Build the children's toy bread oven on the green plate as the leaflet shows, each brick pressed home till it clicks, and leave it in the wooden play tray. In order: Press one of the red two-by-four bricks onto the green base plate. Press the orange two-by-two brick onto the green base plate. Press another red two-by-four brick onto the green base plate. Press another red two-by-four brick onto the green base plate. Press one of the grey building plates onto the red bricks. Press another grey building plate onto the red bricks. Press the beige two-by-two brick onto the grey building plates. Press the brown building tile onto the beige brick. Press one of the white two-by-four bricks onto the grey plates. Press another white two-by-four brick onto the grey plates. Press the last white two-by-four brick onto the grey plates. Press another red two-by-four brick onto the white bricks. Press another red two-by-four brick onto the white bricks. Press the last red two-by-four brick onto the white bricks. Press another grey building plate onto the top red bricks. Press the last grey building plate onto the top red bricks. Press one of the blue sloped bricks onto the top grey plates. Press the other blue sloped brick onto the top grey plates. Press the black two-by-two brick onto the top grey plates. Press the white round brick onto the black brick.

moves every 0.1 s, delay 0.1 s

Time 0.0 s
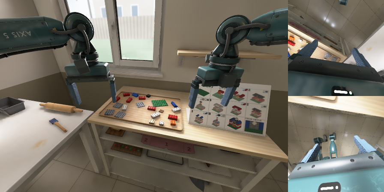C529 R556551326499600500599501510110e604491269 L459549329500600500401500489110e403506281 E493529

hold
R500497500 L500497500
R500492500e500492500 L500492500e500492500
R500487500e500486500 L500487500e500486500
R500489500e500487500 L500488500e500487500
Re500494500
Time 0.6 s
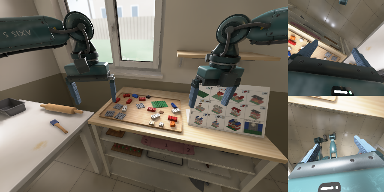C529 R556551326499600500599501510110e604491269 L459548329500600500401500489110e403506281 E493529

L500500500
R500500500
hold
hold
B501500499
B505501493
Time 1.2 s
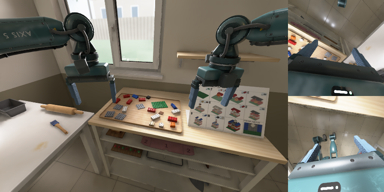C529 R556551326499600500599501510110e604491269 L459549329500600500401500489110e403506281 E493529

B512502482
B520504469
B527505458
B534505448
B540506439
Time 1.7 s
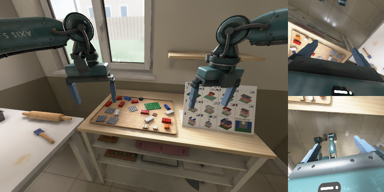C529 R556551326499600500599501510110e604491269 L459549329500600500401500489110e403506281 E493529

B546506430
B549507425
B551506422
B553507419
B554507418
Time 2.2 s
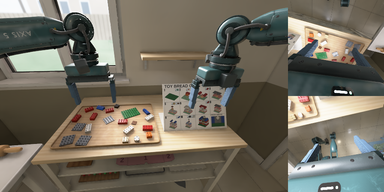C529 R556551326499600500599501510110e604491268 L459549329500600500401500489110e403506281 E493529

B553507418
B551506422
B548506426
B543506434
B538505441
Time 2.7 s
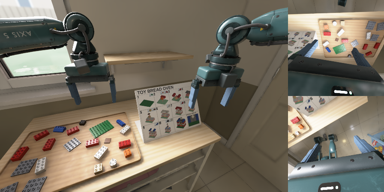C529 R556551326499600500599501510110e604491268 L459549329500600500401500489110e403506281 E493529

B532505451
B526504461
B517503473
B509502485
hold
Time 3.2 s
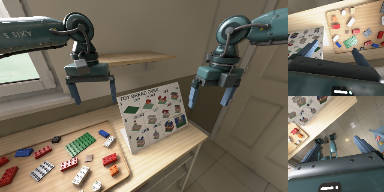C529 R556551326499600500599501510110e604491268 L459549329500600500401500489110e403506281 E493529

hold
hold
hold
hold
E507503
E528512
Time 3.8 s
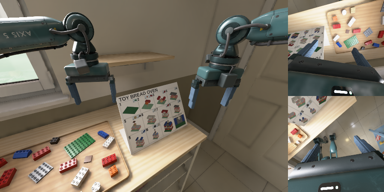C529 R556551326499600500599501510110e604491268 L459549329500600500401500489110e403506281 E494529

E561525
E595539
E621549
E631553
E623550
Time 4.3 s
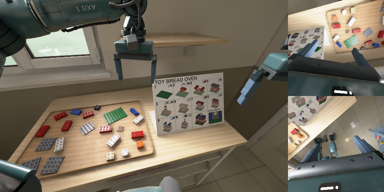C540 R594547293499600500594501465110e612487219 L508545338500600500406500534110e437502320 E520540

E598540
E561525
hold
hold
hold
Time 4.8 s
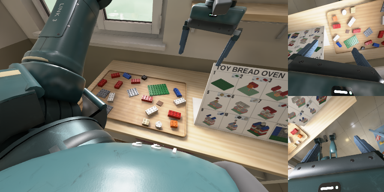C548 R610544259499600501576501435110e602484184 L545542331500600500423500564110e471499338 E540548

hold
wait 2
L495498503500498500466
L487496507500494500500
L472496515500487500500
L458498522500481500500
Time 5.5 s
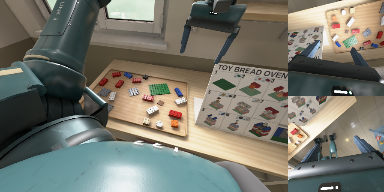C548 R610544258499600501576501435110e602484183 L542541332500600500420500560092e466500339 E540548

L449501527500476500500e450507504
L445503529500474500500e448509501
L445505529500474501500e449513499
L445506530500475501500e451517497
L445508530500475501500e453519495
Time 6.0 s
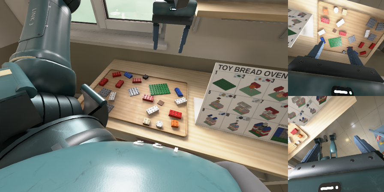C548 R610544258499600501576501435110e602484183 L515542346500600500402500520076e440506339 E540548

L445510529500475500500e456522493
L445511529500474500500e458524491
L446513528500475501500e463525490
L446515528500475501500e466525488
L446518529500475501500
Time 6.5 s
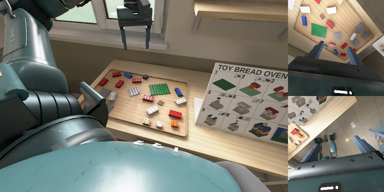C548 R610544258499600501576501435110e602484183 L487548361500600500403500475076e419518335 E540548

L447520528501476501500
L448522528501476501500
L449525527500476500500
L451528526500477500500
L453532525501478501500
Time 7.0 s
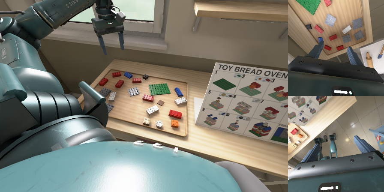C548 R610544258499600501576501435110e602484183 L460559376501600499423500436076e407531328 E540548

L455535524501479501500
L457540522500481501500
L461544520500483500500
L467549518501485500500
L472553515501487500500
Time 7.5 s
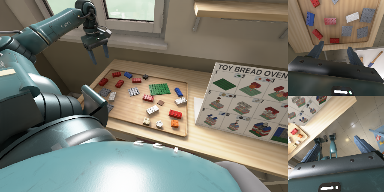C548 R610544258499600501576501435110e602484183 L438580387500600499450499414076e402538323 E540548

L479554511501491501500
L486552507501494500500
L493545504501496500500
L497536502
L500524501
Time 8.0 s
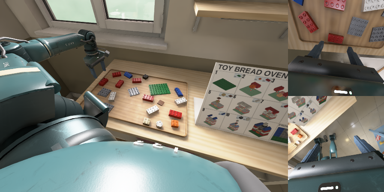C548 R610544258499600501576501435110e602484183 L430606392500600500462500408076e402539323 E540548

L500514500
L500506500
L500503500
L501501500
hold
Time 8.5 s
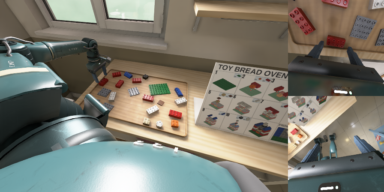C548 R610544258499600501576501435110e602484183 L430611392500600500462500408076e403539324 E540548

hold
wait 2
L502507500
L503514500
L502517500
L501515500
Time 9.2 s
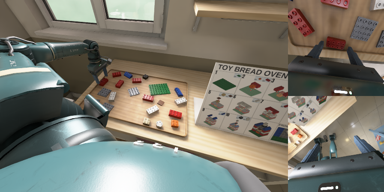C548 R610544258499600501576501435110e602484183 L431615392500600500462500408076e404539325 E540548

L501511500
L500507500
L500503500
hold
hold
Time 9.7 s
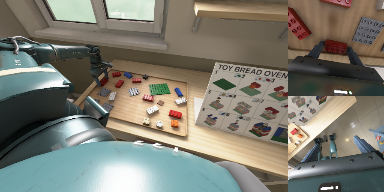C548 R610544258499600501576501435110e602484183 L431619392500600500462500408076e405539326 E540548

L501500500500500500478
hold
L500500500
hold
hold
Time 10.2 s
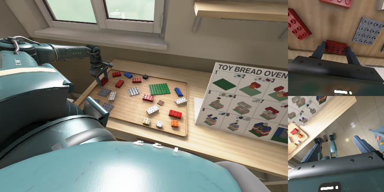C548 R610544258499600501576501435110e602484183 L431619392500600500462500408063e405539326 E540548

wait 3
L501492500
L504484500500501500500
L517481499500505500500
L532484497499510500500
L547487496499515500500
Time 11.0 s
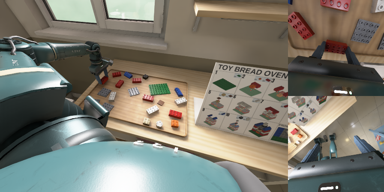C548 R610544259499600501576501435110e602484183 L435613391500600500458500409063e405538327 E540548

L556490495500518500500
L561493494500520500500
L562496494500520500500
L562497495500520499500
L562498495500520499500
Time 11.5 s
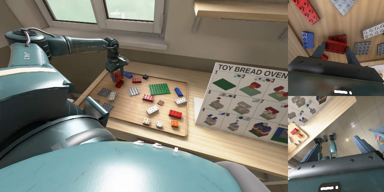C548 R610544258500600501576501435110e602484183 L465609389499600500430500428063e418534337 E540548

L561499494499520500500
L562499494499520500500
L561500495500520499500
L561501495500520499500
L560503495500519499500
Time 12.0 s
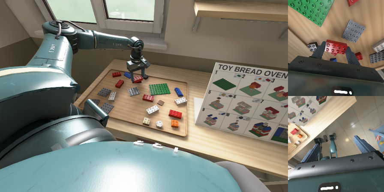C548 R610544258500600501576501435110e602484183 L496609386500600500409500458063e440533346 E540548

L557504495500518500500
L550504495501516500500
L541505496501513500500
L528507497500510499500
L517509499500506499500
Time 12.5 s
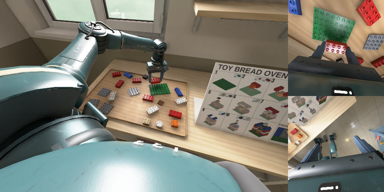C548 R610544259500600501576501435110e602484183 L522611383499600500401499485063e461535349 E540548

L508510500
L502509500
L500506500500500500500
L499503500
L500501500
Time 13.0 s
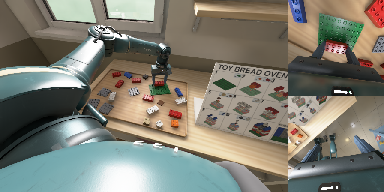C548 R610544258499600501576501435110e602484183 L525615383500600500401500489063e463537349 E540548

hold
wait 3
L499501500
L498502501500499500500
L498503501
L499503500
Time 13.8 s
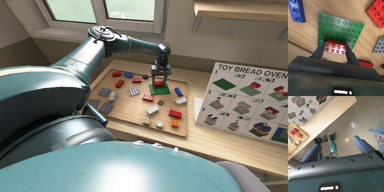C548 R610544258499600501576501435110e602484183 L525616383500600500401500488063e463538349 E540548

L500503500
L500502500
L500502500
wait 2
L500506500
L499511500
L499515499499500501500
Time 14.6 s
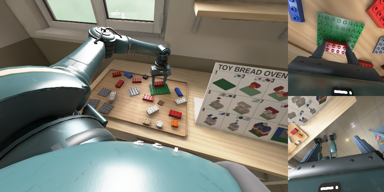C548 R610544259500600501576501435110e602484184 L525617384500600500401500488063e463538349 E540548

L499518499
L499518499
L499516499
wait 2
L499508500
L499502500500500500511
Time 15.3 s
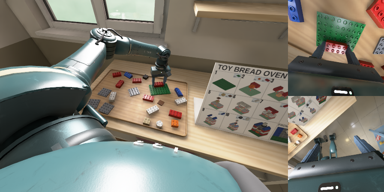C548 R610544259500600501576501435110e602484184 L525617384500600500401500488063e464539349 E540548

L500501500
hold
L500498499
hold
hold
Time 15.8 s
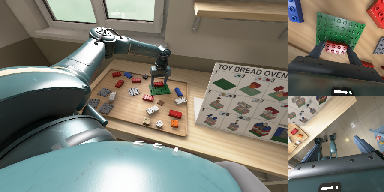C548 R610544259499600501576501435110e602484183 L524618383500600500401500488074e463538349 E540548

hold
L500490500
L501481497499499500471
L504477485499493500500e495485500
L507481469499485500500e491483499
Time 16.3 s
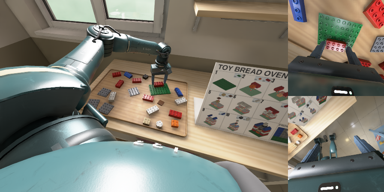C548 R610544258499600501576501435110e602484183 L525612381500600499401500484059e461535349 E540548

L510485454500476500500e491484499
L511489443500470500500e494487499
L513492438500468500500e500488499
L513496437500468500500e506490499
L513498436499467500500
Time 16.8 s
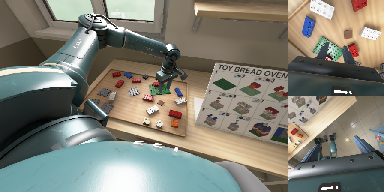C548 R610544259499600501576501435110e602484183 L531606353500600500421500439045e460528348 E540548

L513499437499467500500
L513500437499467500500
L513501439499469500500
L511503447499472500500e528496496
L509505457500477500500
